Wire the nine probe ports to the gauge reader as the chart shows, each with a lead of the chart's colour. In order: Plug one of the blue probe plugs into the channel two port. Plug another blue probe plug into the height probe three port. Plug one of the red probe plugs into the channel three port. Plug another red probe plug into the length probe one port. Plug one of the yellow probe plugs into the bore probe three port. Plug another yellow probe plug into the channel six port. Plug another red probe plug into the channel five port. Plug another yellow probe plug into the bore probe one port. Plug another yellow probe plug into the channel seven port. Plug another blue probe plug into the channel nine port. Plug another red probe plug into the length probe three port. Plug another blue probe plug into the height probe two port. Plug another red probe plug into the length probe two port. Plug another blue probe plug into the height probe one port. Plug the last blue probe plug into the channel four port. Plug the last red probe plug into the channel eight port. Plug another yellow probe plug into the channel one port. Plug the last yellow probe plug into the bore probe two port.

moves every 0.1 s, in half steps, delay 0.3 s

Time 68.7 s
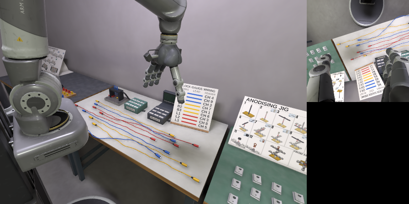C529 R514564396500600500440500580152t500408676i530590678m500590678r470590678e427460365

hold
B501500506
B503500520
B505500538
R499500504 B507500551
B508500559
B507500558
B506500551
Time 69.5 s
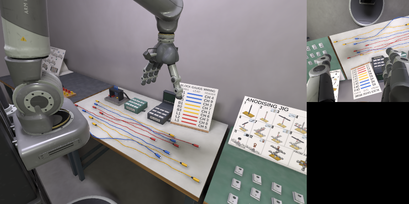C529 R511564405500600500434500575152t500408676i530590678m500590678r470590678e427460367

B505500537
B503500518
R502500499
R502500496
hold
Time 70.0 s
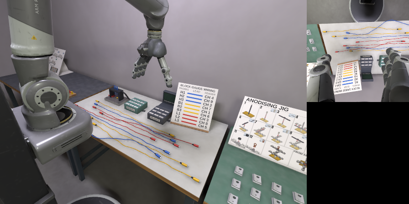C529 R502564427500600500422500562152t500408676i530590678m500590678r470590678e426460374

hold
hold
E492492
E478476
E468466
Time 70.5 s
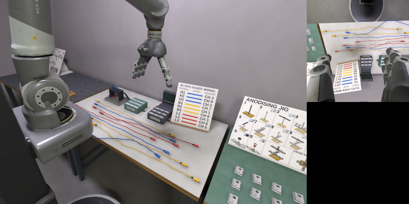C529 R502564427500600500422500562152t500408676i530590678m500590678r470590678e426460374

E472470
hold
hold
hold
hold
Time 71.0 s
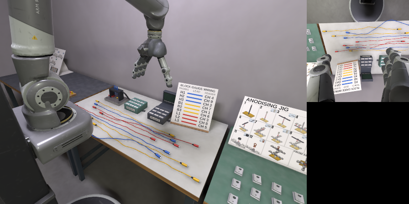C529 R502564426500600500422500562152t500408676i530590678m500590678r470590678e426460374

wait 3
Ri500504498r500504498
Ri500515493r500515493
Ri500524487r500524487
Ri500527483r500527483
Ri500521485r500521485
hold
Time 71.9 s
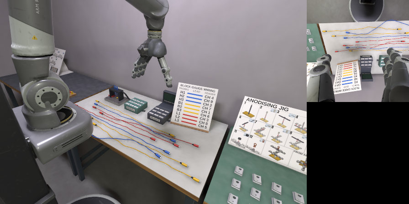C529 R502564426500600500422500562152t500408676i530595676m500590678r470595676e426460374

hold
Ri500501499r500501499
Rt500503500m500498500
R502498499498498501500t500511500m500489500
R502496499498494501500t500512500m500488500
R503496497497494503500t500510499m500490499
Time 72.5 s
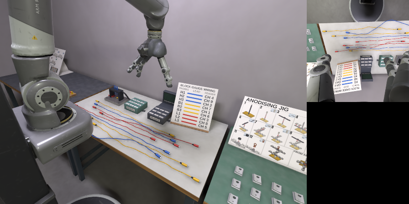C529 R502564426500600500422500562152t500407676i530624657m500590678r470624657e426460374

R503496497497494503500t500508499m500490499
R506502498497490503500t500507500m500489500
R506508495495486504500t500506500m500488500
R508516493494484505500t500507500m500488500
R512526492494480505500t500507500m500488500
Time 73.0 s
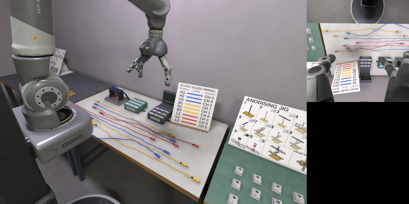C529 R503563426498600498418500558127t500423676i530625657m500572678r470625657e428460376

R513532491491478505500t500508500m500488500
R511532491491478505500t500508499m500488500
R511534491493476504500t500509499m500488496
R512538490493474504500t500509500m500488491
R512540490493474504500t500510500m500487483
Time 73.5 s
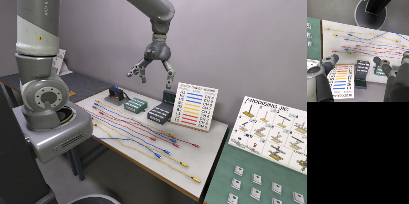C529 R505568424495600492410499544102t500431676i530625657m500556678r470625657e433461380

R513540491491474502500t500510500m500488486
R511540491491474502500t500510500m500489492
R511542491491474502500t500511494m500490498
R512542490491474502500t500512489
R511542491493472501500t500512485m500495500
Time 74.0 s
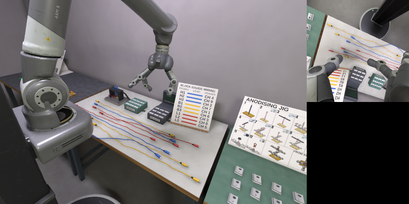C529 R509579421494598482402498521067t500444676i530625657m500534662r470625657e440464385

R508540491493472498500t500513487m500495500
R508540491493472498500t500510492
R509540492494472500500t500507497
R509542492494474500500t500505500
R508542491493472498500t500505501
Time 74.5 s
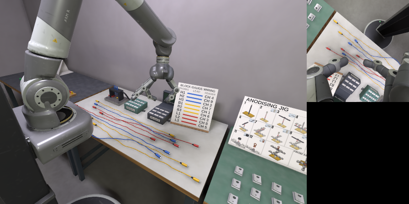C529 R512591418498596474400497495037t500464661i530625657m500524660r470625657e446467390

R505540493493472498500t500503500m500499499
R505542493496472498500t500504498i500498502m500495497r500498502
R508542493496472498500t500501500i500500499m500499500r500500499
R508542491496474498500t500503499i500499501m500496499r500499501
R506542492495474497500t500501501i500501499m500503502r500501499
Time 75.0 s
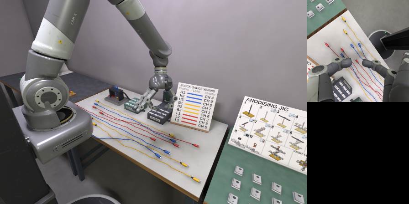C529 R514602416506595468405496469026t500472658i530625657m500521660r470625657e451470395

R505544493495472497500t500502500i500504497m500503501r500504497
R505544493497472497500i500503497r500503497
R505542493497476497500i500501499r500501499
R503542495497478497500t500501500
R502542496497478497500
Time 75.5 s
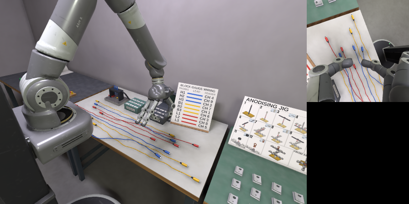C529 R516614414517593467417495445022t500475658i530623658m500520660r470623658e455473399

R502540493499478498500
R503540495499480498500
R503540495497482497500
R502536496497484497500
R500530497499488498500
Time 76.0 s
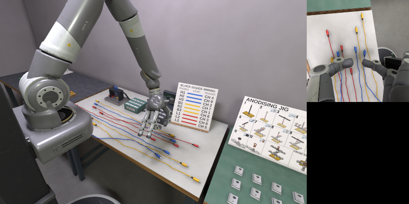C529 R517626412526592469431495428022t500476658i530625657m500521660r470625657e458478405

R502528496500492500500
R502528499502492499500
R500526497500492497500
R499522498499494498500
R502518499
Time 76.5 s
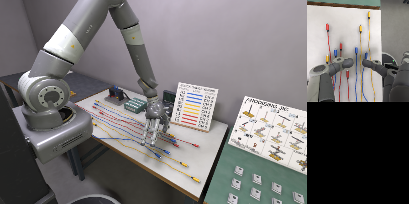C529 R518637411531591472442495419022t500476658i530625657m500521660r470625657e461484413

R502516499
R500514497
R500512500
R500510500
hold
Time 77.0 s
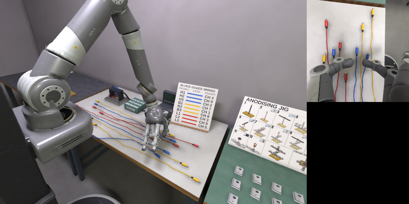C529 R518642410532590472445495417022t500476658i530625657m500521660r470625657e461488418

hold
hold
hold
hold
hold
R506518495491500492500e479532552
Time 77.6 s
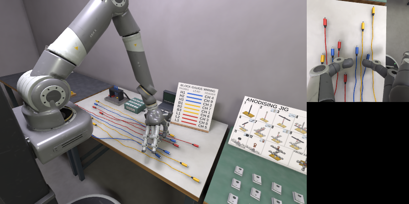C529 R518644410533590473445495417022t500476658i530625657m500521660r470625657e462489419

R512538490481498484500e460568600
R512548492476496478500e445592618
R513546491474496475500e439606613
R512544490474496475500e441610598
R510544494478494477500e452606576
R506540498487496485500e468580549
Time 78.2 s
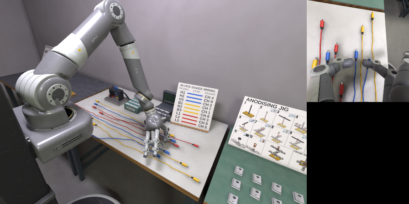C529 R521653408545580459445489417022t500476658i530625657m500521660r470625657e452507442

R502532499493498492500
R500518500
hold
hold
hold
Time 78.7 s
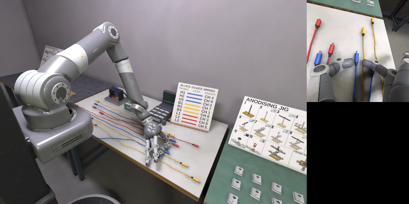C529 R523662406555569452445485417022t500476658i530625657m500521660r470625657e445525453

Rt500504500m500496500
Rm500495500
Rt500504500m500495500
R500500497t500504500m500495500
Rm500495500
Rt500503500m500495500
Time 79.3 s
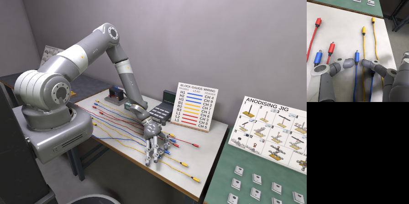C529 R523662407555569452446485417017t500479658i530625657m500519660r470625657e445525453

Rt500504500m500495500
Rt500504500m500495500
Rt500500499m500499499
Rt500504497i500497502m500491495r500497502
Rt500509494i500494505m500484489r500494505
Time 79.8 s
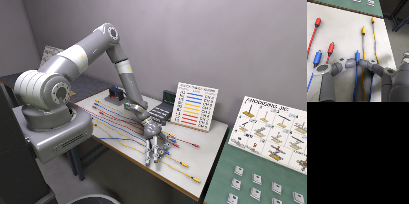C529 R523662406555569452446485417006t500483658i530625657m500512660r470625657e445525454

Rt500512492i500493506m500480486r500493506
Ri500492506r500492506
Rt500514492i500492506m500479486r500492506
R498498501i500492506r500492506
R497482505501502502500i500492505r500492505
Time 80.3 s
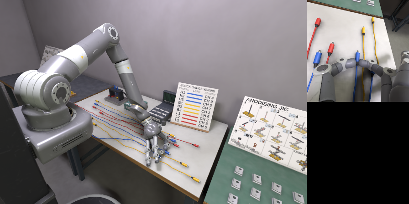C529 R523662406555569452446485417005t500483658i530620661m500511660r470620661e445525454

R492462512501506502500i500492505r500492505
R488442526504518502500i500492505r500492505
R488428544505530503500i500492505r500492505
R495426570508544506500r500492505
R499434588512556511500r500492504
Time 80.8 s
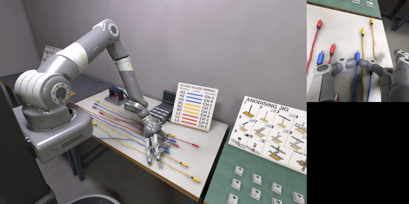C529 R521656408552570450443485419005t500483658i530606671m500512660r470608669e448515448

R501444599515560511500
R505454601516560510500
R506464600519558510500r500497501
R508470598522558507500
R511476596524556503500
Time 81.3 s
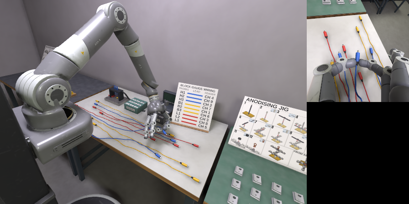C529 R520640427526577441416488447005t500483659i530599675m500512660r470598675e459504435

R511480596527556501500
R510484592530554498500
R510486589531554497500
R511490583533552493500
R509494582535550489500
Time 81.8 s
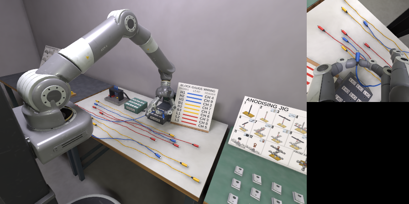C529 R521631457491590457401490500005t500483659i530599675m500512660r470595676e471510431

R507496576537548484500
R506498571536546480500e481462487
R505500567537544476500e469456492
R504502563538542470500e462454493
R505506551535538467500
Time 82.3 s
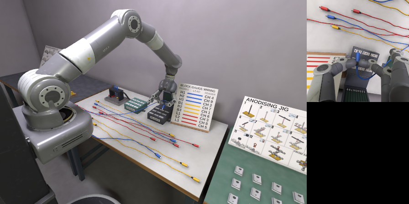C529 R524629480489599493410493543005t500483659i530599675m500512660r470595676e471506428

R501508544534534466500
R500512537533530464500
R499516530528528462500
R500520521524522466500
R498528513518516474500
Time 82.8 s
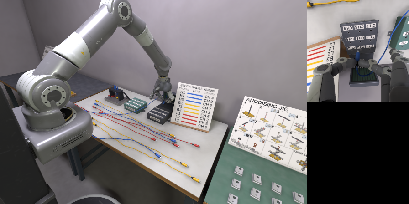C529 R526630496520595523430497571005t500483659i530599675m500512660r470595676e459497429

R500534503511508482500
R500536500
R499528498500500497500
R498514501
hold
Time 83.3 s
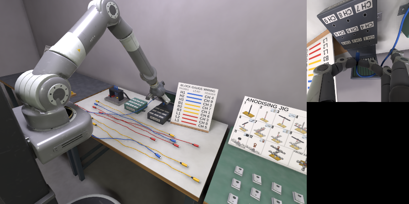C529 R526637500545583533441499581005t500483659i530599675m500512660r470595676e450501439

hold
R500502497
hold
hold
hold
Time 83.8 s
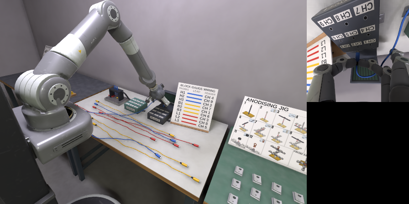C529 R526640500545583533441500581005t500483659i530599675m500512660r470595676e450503440

R499508498499502496500
R499514498499502493500
R498514501
R500508500500500497500
R502506499
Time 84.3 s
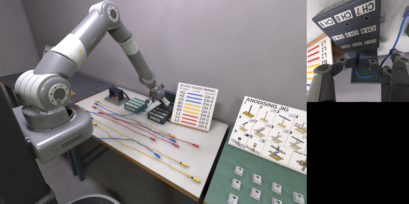C529 R526641500546582533441501581005t500483659i530599675m500512660r470595676e448504441

R500506500
R498504501
R499504498
R497504497
hold
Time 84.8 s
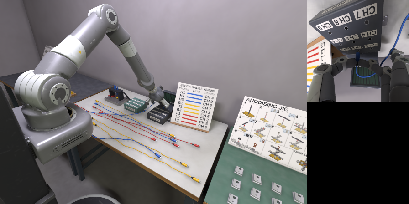C529 R526643500548581532442502581005t500483659i530599675m500512660r470595676e447506444

R497504500
hold
hold
R500500500497500503500
R499500498495500507500
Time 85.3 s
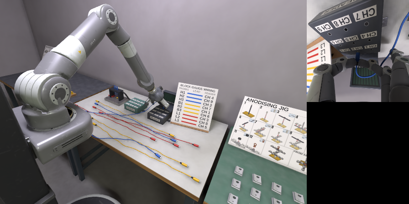C529 R525644500549581533442502581005t500483659i530599675m500512660r470595676e447506444

R500500500494500508500
R500500500492500509500
R500500500492500509500
R499500498492500509500
R499500498493500511500
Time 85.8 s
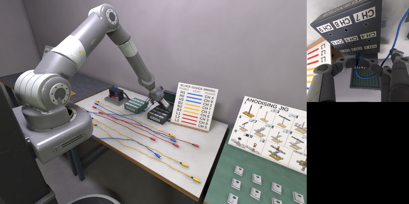C529 R525644500545585529441503581005t500483659i530599675m500511660r470595676e448506443

R502500499492502512500
R502498499490502513500
R499498498486500515500
R498498501486500517500
R500498500484502519500e512520508
